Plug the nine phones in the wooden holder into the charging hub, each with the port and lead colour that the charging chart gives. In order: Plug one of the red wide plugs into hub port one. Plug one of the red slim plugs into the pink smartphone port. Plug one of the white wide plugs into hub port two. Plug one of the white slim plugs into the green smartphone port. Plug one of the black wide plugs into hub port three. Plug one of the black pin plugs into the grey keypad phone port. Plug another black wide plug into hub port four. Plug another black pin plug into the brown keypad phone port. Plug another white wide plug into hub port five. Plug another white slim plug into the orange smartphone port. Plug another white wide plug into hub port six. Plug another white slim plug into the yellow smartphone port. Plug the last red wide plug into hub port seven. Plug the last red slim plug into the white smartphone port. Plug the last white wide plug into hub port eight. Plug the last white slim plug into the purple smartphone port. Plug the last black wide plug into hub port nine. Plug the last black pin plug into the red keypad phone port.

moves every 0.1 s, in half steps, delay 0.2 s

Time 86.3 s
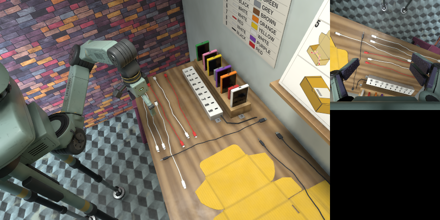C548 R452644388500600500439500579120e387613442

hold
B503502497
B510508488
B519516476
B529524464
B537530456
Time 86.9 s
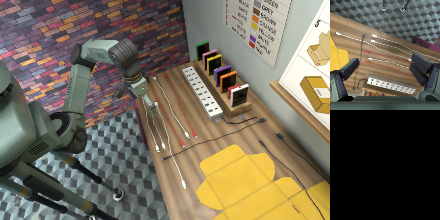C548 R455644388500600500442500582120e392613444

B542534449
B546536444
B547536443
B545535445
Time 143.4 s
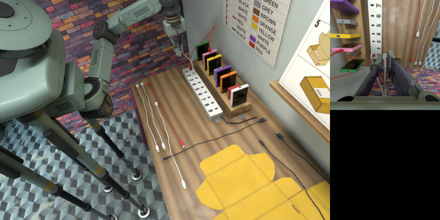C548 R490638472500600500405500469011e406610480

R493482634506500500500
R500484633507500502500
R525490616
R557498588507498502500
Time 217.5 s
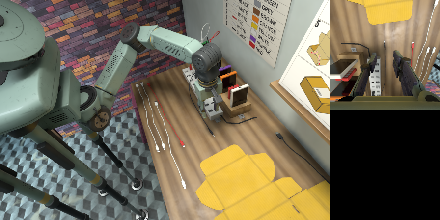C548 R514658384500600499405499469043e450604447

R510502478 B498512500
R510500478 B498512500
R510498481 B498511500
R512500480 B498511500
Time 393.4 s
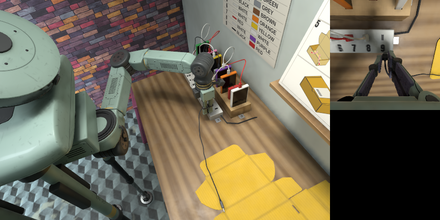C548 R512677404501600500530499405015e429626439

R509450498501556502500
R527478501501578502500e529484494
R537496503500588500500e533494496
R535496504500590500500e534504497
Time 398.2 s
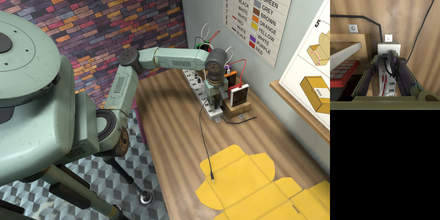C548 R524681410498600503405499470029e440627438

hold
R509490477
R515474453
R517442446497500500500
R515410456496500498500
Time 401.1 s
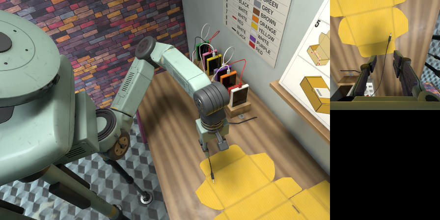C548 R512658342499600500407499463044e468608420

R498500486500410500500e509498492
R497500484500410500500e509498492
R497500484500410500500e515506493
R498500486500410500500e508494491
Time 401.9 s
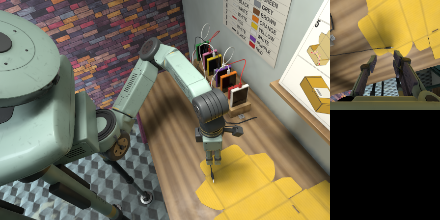C548 R511658336500600499511500401044e472609417

R498500486501408502500e511498491
R498500486500408500500e511500491
R497500484500410500500e505490490
R497500484500410500500e511500491
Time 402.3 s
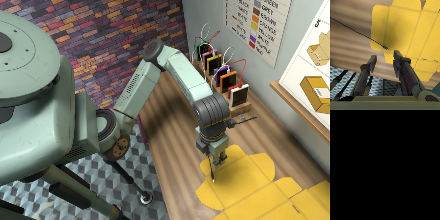C548 R510658333500600500569500427044e475609415

R497504487500410500500e508496491
R497530487500416500500e501488492
R497560487500424500500e498484494
R498588491500452500500e506504498
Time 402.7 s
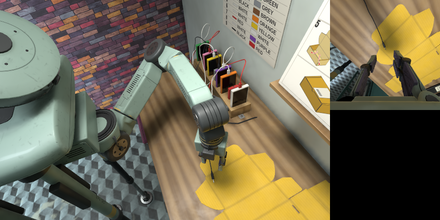C548 R510661330500600500599500483044e476607413

R500602497500476500500e515526503
R500590500
R500566500
R499534498
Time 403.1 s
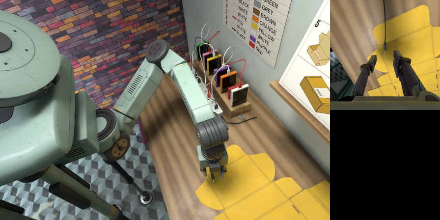C548 R510680329499600500600501506044e478610413

R500510500
hold
hold
hold
hold
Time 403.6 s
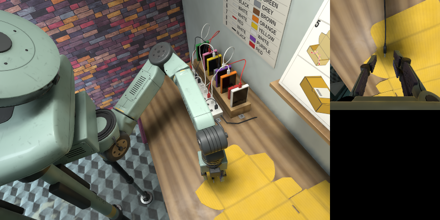C548 R509684329499600500600501506044e479612413

hold
R500472500
R500444500500506500500
R500426503500530500500
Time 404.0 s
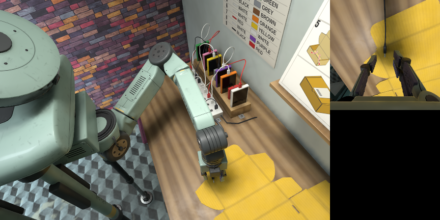C548 R509684329499600500600501506044e479611413

R500426506500556500500
R500454506500574500500e504522507
R500484506500584500500e515542508
R498502507501590502500e518548509
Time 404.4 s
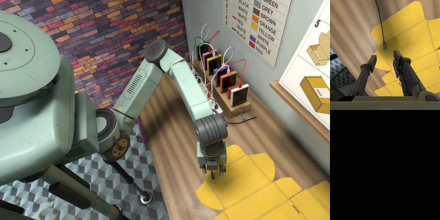C548 R510669330500600500598500479044e477610414

R499502508501592502500
R498504507500588500500
R500502506500588500500
R498502507502590499500e507528505
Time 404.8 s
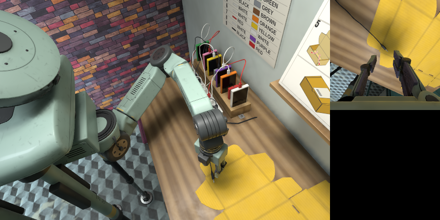C548 R509669331500600500565500424044e480620416

R498502507502592499500e498508504
R498502507500590500500
R500502506500590500500e491494505
R501502507500588500500
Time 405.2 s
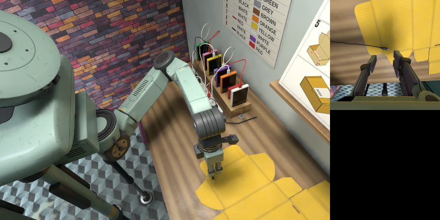C548 R509669333501600500506500400044e480624417

R499500508500590500500e491494505
R498502507500592500500e491498508
R498502507500590500500e494500505
R500504506500590500500e493496504
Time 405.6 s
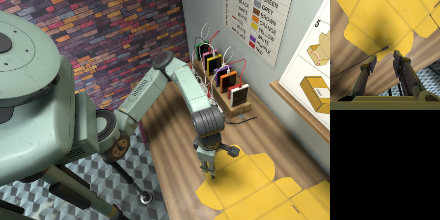C548 R509669334500600500444500417044e479623418

R500508506500588500500
R498534507500580500500
R500560506500568500500
R501568504500542500500
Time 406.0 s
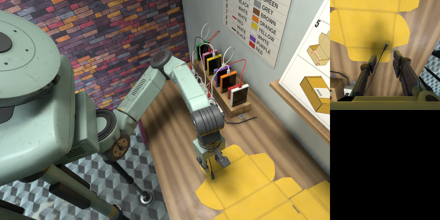C548 R509671335501600500406500467044e478627419

R500558500500518500500
R498534501
hold
R500500500
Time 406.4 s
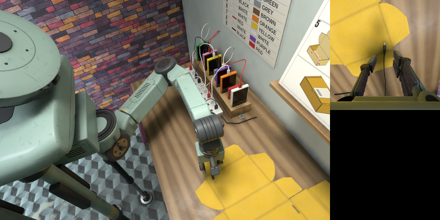C548 R509684336500600500400500492044e479635421

hold
hold
hold
hold
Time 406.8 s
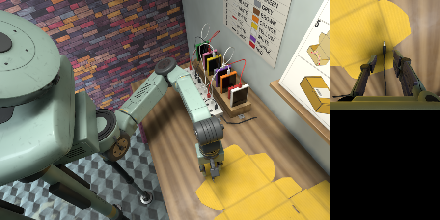C548 R509684336500600499400500492044e479635421

R503520500502500499480
R504540502
R503544500501500502500
R501536502
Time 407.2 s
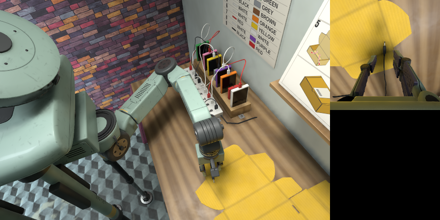C548 R509687336501600500400501492044e479636421

R500520500
hold
hold
R500500500500500500481
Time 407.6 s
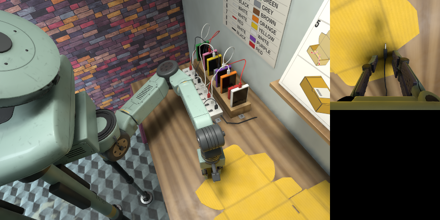C548 R509693336500600500400500492030e479638421

hold
hold
hold
hold
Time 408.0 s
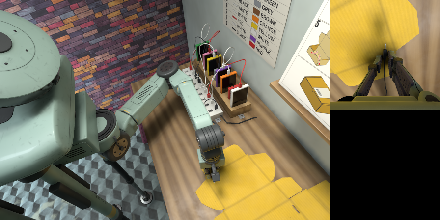C548 R509693336500600500400500492010e479638421

hold
hold
hold
R500474500
R500444500
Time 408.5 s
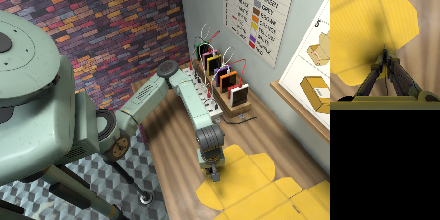C548 R509693336500600500400500492008e479638421

R500408500
R500390506500494500500e485424497
R497390531500474500500e454406510
R492408562500450500500
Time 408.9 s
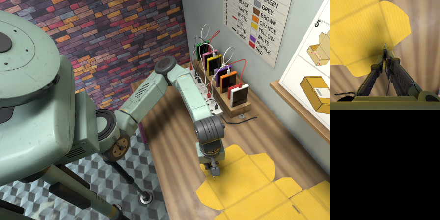C548 R509676336500600500400500491008e478628420

R488444591500430500500
R486480604498418501500
R487498608498414501500
R487500611501410502500
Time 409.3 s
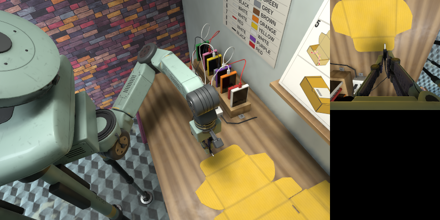C548 R507663353501600500415500448008e460618428

R485500612501410502500
R485500609501412502500
R487500611500412500500
R487504608503414500500
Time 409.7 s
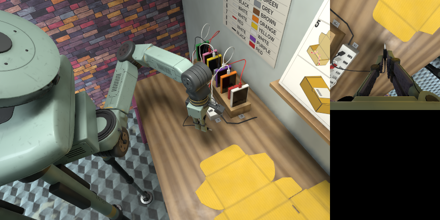C548 R505663376500600499463499407008e438616435

R486524601503420500500
R488548591503428500500
R494578558500454500500
R498594525500480500500
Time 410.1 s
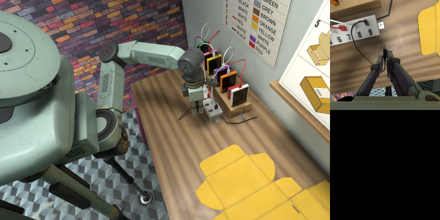C548 R502668397500600500521500402008e421615436

R500588506
R499562498502500499500
R500534497
hold
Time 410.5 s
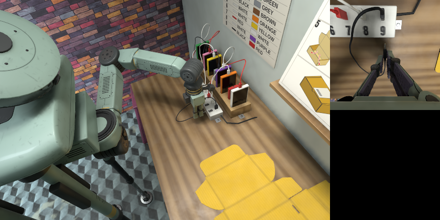C548 R502685401500600500531500405008e420622438

hold
hold
R508506504
R515510505
R518508506
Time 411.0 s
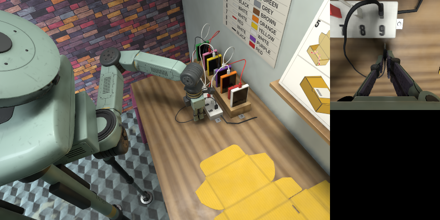C548 R502687401500600500530500405008e420623438

R514500504
R511490504
R511482504
R515478505
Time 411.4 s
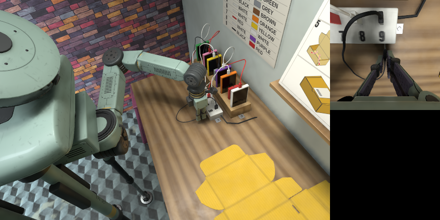C548 R505688401500600500530500405008e423623439

R515478505
R518482506
R519484507
R519488507
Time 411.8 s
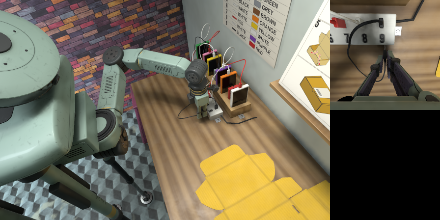C548 R507684402499600500530500405009e425621438

R519490507
R521492506
R521492506
R514496504
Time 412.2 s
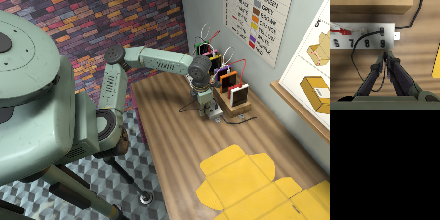C548 R511681403500600500530500405009e428620438

R504496502
R496482498502504499500
R489462496502514499500
R486444496500540500500
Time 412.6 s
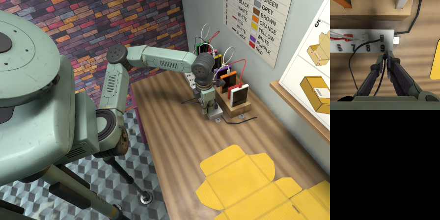C548 R513680404500600500530500405008e429619437

R487436498500566500500e496504501
R489432496500582500500e501506502
R489430496500592500500
R489428496500594503500e505488496
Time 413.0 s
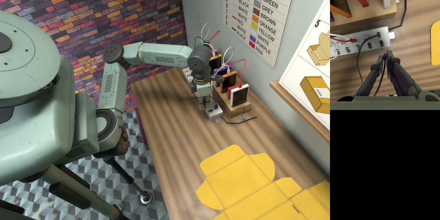C548 R510668403501600500496500400008e427619437

R490428498501594502500e502470490
R492428499501594502500e505472490
R494426508501592502500e500466487
R502428546501580502500e502474490
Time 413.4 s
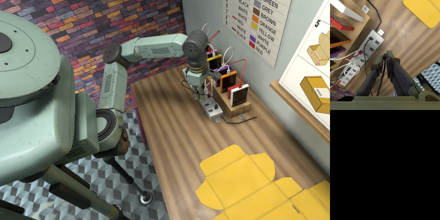C548 R508653403501600500434501425008e427615436

R513430586501562502500e502468487
R524444618503536503500e507468486
R535460622e525472486
R568466589504502502500e567478483
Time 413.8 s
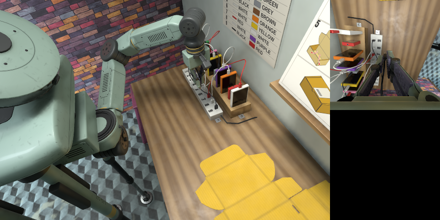C548 R509638415500600501405500468008e428608433

R603468547506500500500
R627474495
R622482462
R602486456
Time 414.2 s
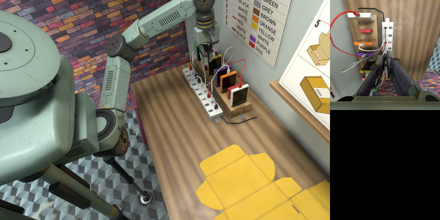C548 R525630430499600502404499470008e447604428

R569492470
R537496485
hold
hold
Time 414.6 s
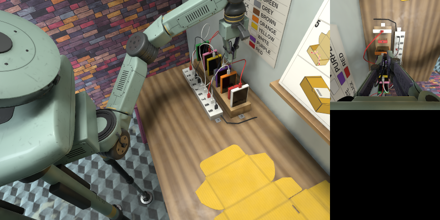C548 R544627422499600503405500470008e462602420

hold
hold
hold
hold
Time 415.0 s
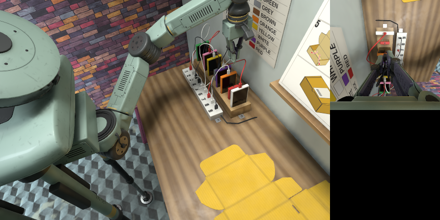C548 R544627422499600503405500470008e462602420

R500526500
R501550502
R501568502
R501568502
R500570500
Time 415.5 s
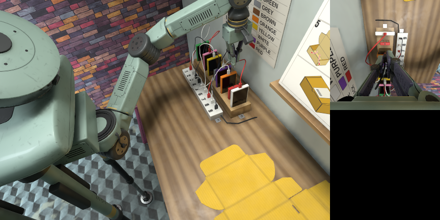C548 R545634422499600504405500470008e461606423

R500572500
R500566500
R500554500498498501500
R500532500
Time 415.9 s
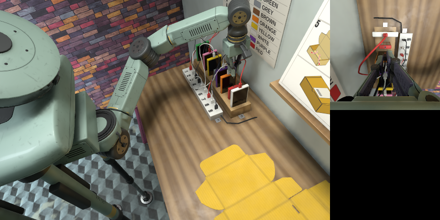C548 R545649422499600504405500470008e458613427

R500512500500500500500
hold
hold
hold
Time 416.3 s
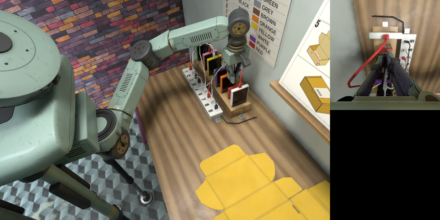C548 R545655422499600503405500470008e458615428

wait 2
R500502500497500500500
R500504500496500498500
R500506500493500498500
R499506498493500498500
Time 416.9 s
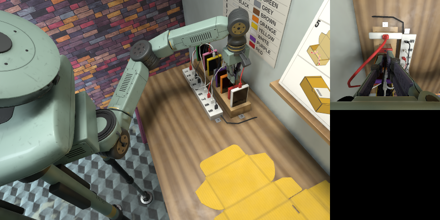C548 R545655422499600502405500470008e458616429

R500508497493500498500
R500510497
R500512500
R498512501
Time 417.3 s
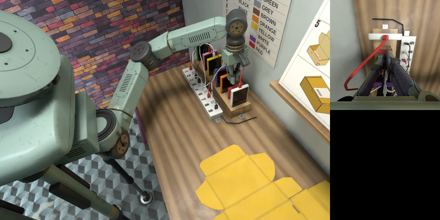C548 R545657422501600497405500470008e457618430

R500512500
R500512500
R500516500
R500518500
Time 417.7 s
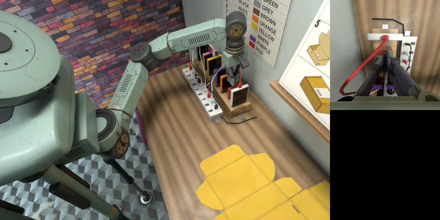C548 R545658422501600498405500470008e457618430

R500516500
R500520500
R500522500
hold
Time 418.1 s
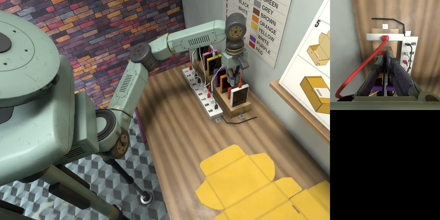C548 R545660422501600498405501470008e457619430

hold
hold
R500506500
R500502500498500501513
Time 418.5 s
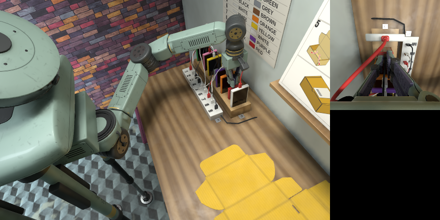C548 R545661422501600498405500470008e456620431

hold
R498500501500500500500
hold
R500498500
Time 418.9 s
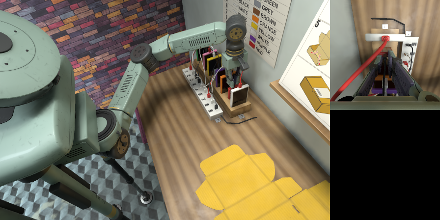C548 R545661422501600497405500470021e456620431

hold
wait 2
R500474500
R500444500501500502500
R500410500503500500500
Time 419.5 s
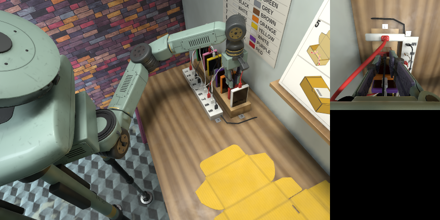C548 R545661422501600497405500470022e457619430

R497390500504500502500
R481382493
R456396485501498502539
R420438474500494500500
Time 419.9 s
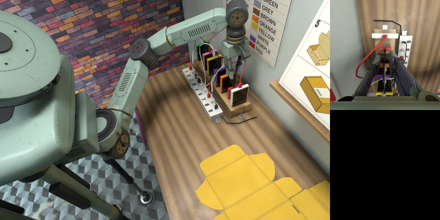C548 R544641422500600499405500469022e459608425

R392484466500486500500
R378518462501468502500
R380534460498450501500
R383542461497438503500
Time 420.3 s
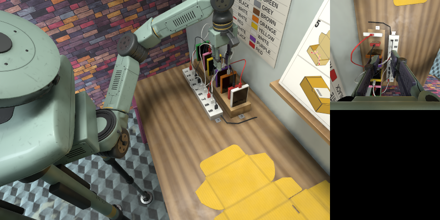C548 R526631416501600500407501463038e440604429

R390542463497438503500e394512511
R414534470497452503500e425524511
R441524480498468501500e451522507
R470514489498482501500
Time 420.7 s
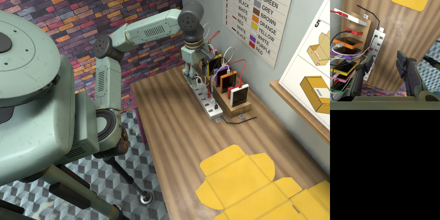C548 R503638408501600501430501428061e418606432

R489506496
hold
R500502500
R500500500498500501500
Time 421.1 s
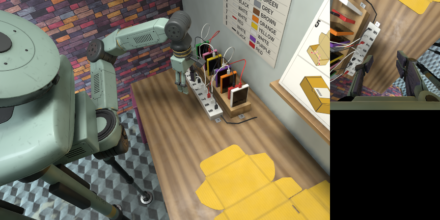C548 R497641407501600500439501421061e415607433

hold
hold
hold
hold
